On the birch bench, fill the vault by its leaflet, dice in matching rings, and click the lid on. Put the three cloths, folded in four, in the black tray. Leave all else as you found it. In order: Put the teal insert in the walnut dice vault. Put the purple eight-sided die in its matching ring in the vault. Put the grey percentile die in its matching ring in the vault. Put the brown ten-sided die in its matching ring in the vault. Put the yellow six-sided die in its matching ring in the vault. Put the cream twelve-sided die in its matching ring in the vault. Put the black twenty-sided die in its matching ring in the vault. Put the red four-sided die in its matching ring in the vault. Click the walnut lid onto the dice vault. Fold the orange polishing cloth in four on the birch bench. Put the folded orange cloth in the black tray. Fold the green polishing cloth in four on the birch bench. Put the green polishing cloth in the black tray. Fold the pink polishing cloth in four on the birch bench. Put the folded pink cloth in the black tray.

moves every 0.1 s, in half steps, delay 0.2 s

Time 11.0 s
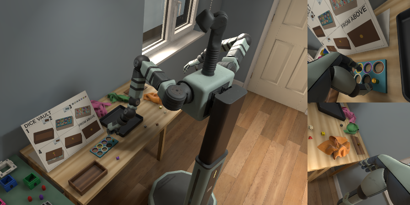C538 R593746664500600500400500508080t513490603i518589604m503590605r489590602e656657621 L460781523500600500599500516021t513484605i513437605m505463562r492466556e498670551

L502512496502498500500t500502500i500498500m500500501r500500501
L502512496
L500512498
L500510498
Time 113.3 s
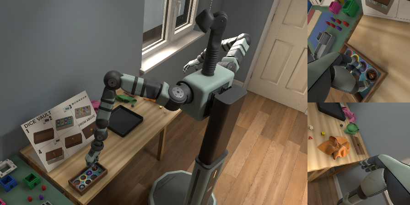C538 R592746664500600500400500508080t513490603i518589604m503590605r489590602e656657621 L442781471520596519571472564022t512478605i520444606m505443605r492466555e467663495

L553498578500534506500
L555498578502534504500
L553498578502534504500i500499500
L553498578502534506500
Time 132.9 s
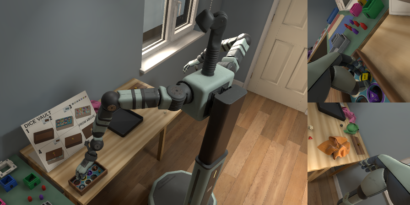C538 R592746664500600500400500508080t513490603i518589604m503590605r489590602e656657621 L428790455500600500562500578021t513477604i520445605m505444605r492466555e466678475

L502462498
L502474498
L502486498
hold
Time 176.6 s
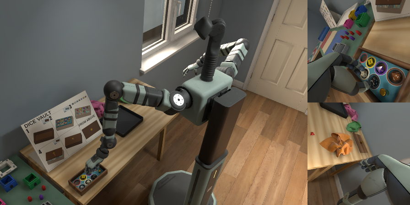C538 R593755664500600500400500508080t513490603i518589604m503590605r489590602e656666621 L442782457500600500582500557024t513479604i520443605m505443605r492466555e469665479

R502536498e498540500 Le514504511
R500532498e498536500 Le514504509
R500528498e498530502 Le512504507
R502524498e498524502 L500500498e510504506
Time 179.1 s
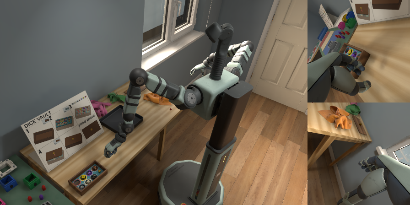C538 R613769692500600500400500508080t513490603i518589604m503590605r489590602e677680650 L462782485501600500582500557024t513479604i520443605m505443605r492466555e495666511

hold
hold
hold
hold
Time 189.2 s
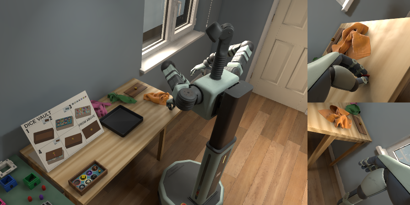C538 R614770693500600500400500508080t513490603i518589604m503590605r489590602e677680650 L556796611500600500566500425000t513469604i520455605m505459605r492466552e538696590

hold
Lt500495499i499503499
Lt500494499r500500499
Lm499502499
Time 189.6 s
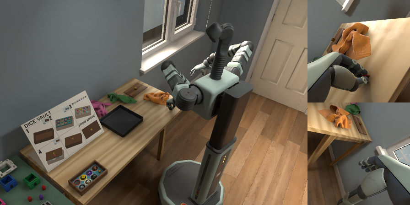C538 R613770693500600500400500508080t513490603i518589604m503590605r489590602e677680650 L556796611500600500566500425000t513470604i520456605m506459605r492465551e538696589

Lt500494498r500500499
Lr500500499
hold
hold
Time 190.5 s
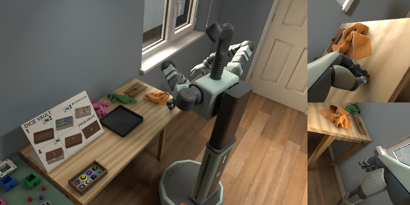C538 R613770693500600500400500508080t513490603i518589604m503590605r489590602e677680650 L556795611500600500566500425000t513467603i520456605m505460605r492465549e538695589

Lt500498499m500500499
hold
hold
L500492496t500499500
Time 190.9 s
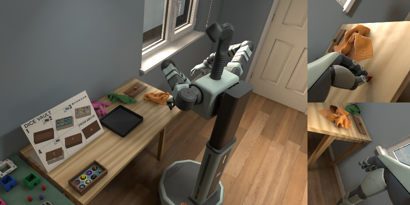C538 R614770693500600500400500508080t513490603i518589604m503590605r489590602e677680650 L556793611500600500566500425000t513466604i519459605m506461605r492465550e538694589

L500486496t499500500i500499500m500498500r500501502
L500482498t500503501i500495501m500494501r500501504
L500484498t500505501i501493501m500491501r500501504
L500490498r500500503
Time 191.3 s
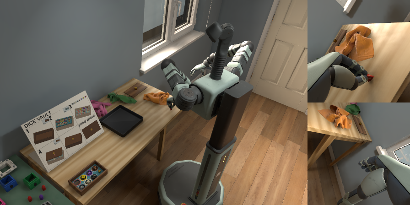C538 R613770693500600500400500508080t513490603i518589604m503590605r489590602e677680650 L556791611500600500566500425000t513466604i520457605m505459604r492466551e538693589

Li500496500r500500502
L500498498m500498500
hold
hold
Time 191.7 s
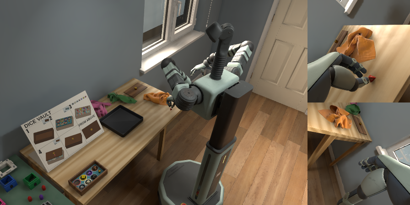C538 R613770693500600500400500508080t513490603i518589604m503590605r489590602e677680650 L556790611500600500566500425008t513471605i520451606m506451605r492466555e537691589

Lt499505501i500494501m499502498
Lt499516502i499481502m499511488
Lt499529501i496470501m499515472
Lt501533498i494469497m500509465
Lt501525496i496479496m500501472
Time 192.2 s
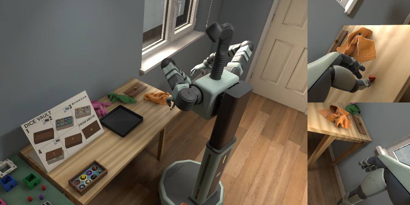C538 R614770693500600500400500508080t513490603i518589604m503590605r489590602e677680650 L556790611500600500566500425020t512481606i519437607m505458597r492466555e537691589

Li496491497m501499485
hold
hold
hold
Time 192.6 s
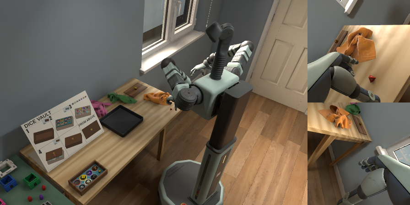C538 R613770693500600500400500508080t513490603i518589604m503590605r489590602e677680650 L556790611500600500566500425059t513510603i514412604m505463563r492466555e537691589

Lt500496501i500501500
Lt500491500i500504501
Lt500488495i500507501
Lt500487490i500509497
Lt500488488i500510492
Lt500489491i500510488
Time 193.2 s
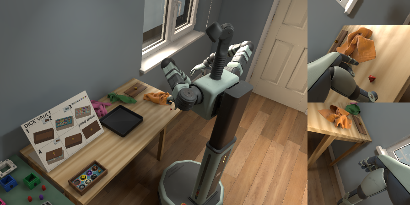C538 R613770693500600500400500508080t513490603i518589604m503590605r489590602e677680650 L556790611500600500566500425046t513500601i513417605m505464563r492466555e537691589

Lt500489496i500509490
Lt501491498i501509494
Lt500496500i501509498
Li501505500
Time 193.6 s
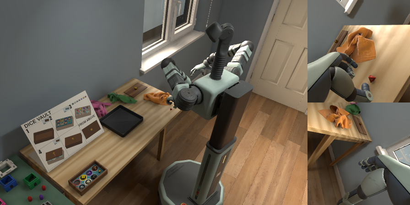C538 R614770693500600500400500508080t513490603i518589604m503590605r489590602e677680650 L556790611500600500566500425025t513486591i513432593m505464563r492466555e537691589

Li500504500
Li500502500
Lt501499500
Lt500499499i500503499m500500499r500500499
Lt500500499i500499500
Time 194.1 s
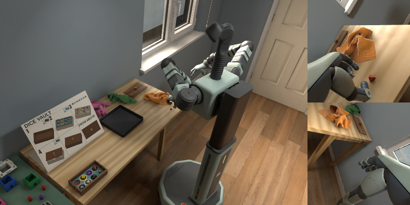C538 R613770693500600500400500508080t513490603i518589604m503590605r489590602e677680650 L556790611500600500566500425018t514482591i514440592m505464563r492466555e537691589

Lt500499500i500499500m500499500r499500500
Li500499500r500500501
Lm500500501
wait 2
L500502498
L500506498
L500510498
L500510498
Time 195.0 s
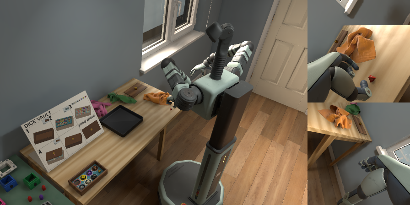C538 R614770693500600500400500508080t513490603i518589604m503590605r489590602e677680650 L556790611500600500566500425017t514481591i514439591m505464563r492466556e537691589

L498510500500502502500
L498510500
L500510498
L500508498
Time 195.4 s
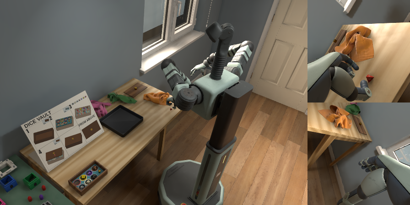C538 R613770693500600500400500508080t513490603i518589604m503590605r489590602e677680650 L556792612500600500566500424017t514481591i514439591m505464563r492466556e538693589

L500508498
L500510498
L500510498
L500508498
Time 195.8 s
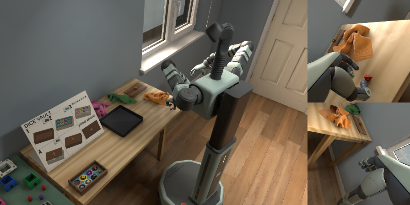C538 R614770693500600500400500508080t513490603i518589604m503590605r489590602e677680650 L556794612499600500565500424017t514481591i514439591m505464563r492466556e538695589

L500508498
L500510496
L500508496
L500506498
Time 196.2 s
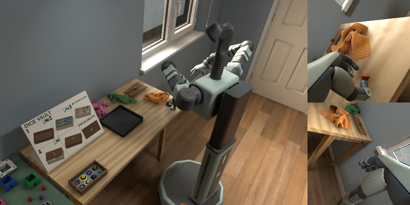C538 R613770693500600500400500508080t513490603i518589604m503590605r489590602e677680650 L556797612499600500565500424017t514481591i514439591m505464563r492466556e538696590

L500504498
hold
L500502498
L500504498
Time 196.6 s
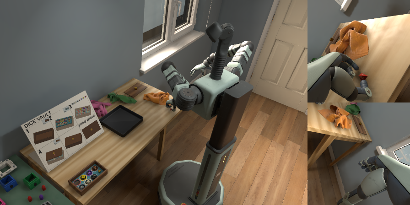C538 R613770693500600500400500508080t513490603i518589604m503590605r489590602e677680650 L556798612499600500565500424017t514481591i514439591m505464563r492466556e539698590

L500504496
L500504496
L500504498e492512498
L500504498e488516499
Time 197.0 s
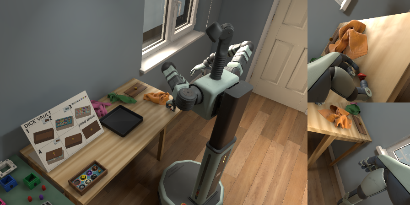C538 R613770693500600500400500508080t513490603i518589604m503590605r489590602e677680650 L556799612499600500565500424017t514481591i514439591m505464563r492466556e539698590

L500498498e502496500
hold
hold
hold
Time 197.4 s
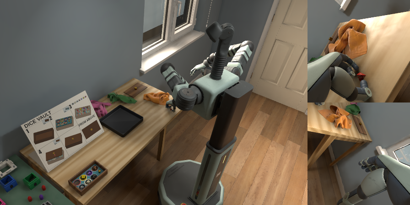C538 R613769693500600500400500508080t513490603i518589604m503590605r489590602e677680650 L555800612500600500565500424017t514481590i514440591m505464563r492466556e538699590

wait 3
L500500498
hold
L502502496
hold
Lt500501500
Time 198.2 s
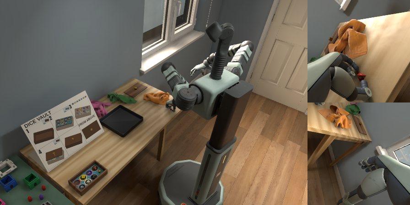C538 R614770693500600500400500508080t513490603i518589604m503590605r489590602e677680650 L555800612499600500565500424017t514481591i514440591m505464563r492466556e539699590

L500502498
hold
Li500500501
Lt501499500i500501501
Lt501496501i500504501
hold
Lt500496500i500505500
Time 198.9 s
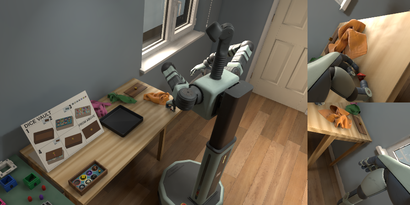C538 R614770693500600500400500508080t513490603i518589604m503590605r489590602e677680650 L555800612499600500565501424017t514481590i514440591m505464563r492466556e539699590

Li500505500
L500500496t500498500i500505500
Lt500498500i500504500
Lt500497500i500504500
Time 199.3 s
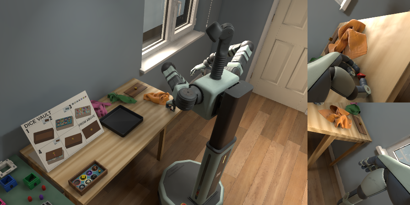C538 R614770693500600500400500508080t513490603i518589604m503590605r489590602e677680650 L556800612499600500565500424010t514477590i515446591m505464563r492466556e539699590

L502502498i500504500
Lt500497500i500504500
Lt500501500i500501500
Lt501498499i501503499m500500498r500500498
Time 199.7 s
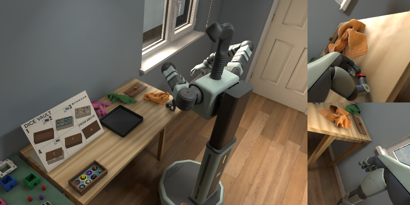C538 R614769693500600500400500508080t513490603i518589604m503590605r489590602e677680650 L556800612499600500565500424006t514475590i515449591m505464563r492466556e539699590

L500500496t501497498i501503498m500500497
L500500496i501504499r500500497
Lt500496499m500500497
Lr500500498
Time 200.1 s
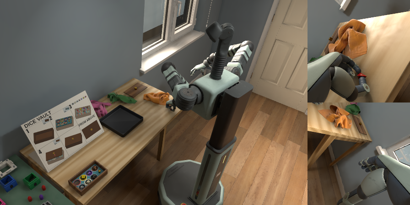C538 R613770693500600500400500508080t513490603i518589604m503590605r489590602e677680650 L556800612499600500565500424005t514475590i516450591m505464560r492466554e539699590

L500502498m500500497r500500498
hold
Lt501496499m500500497r500500498
L500500498
hold
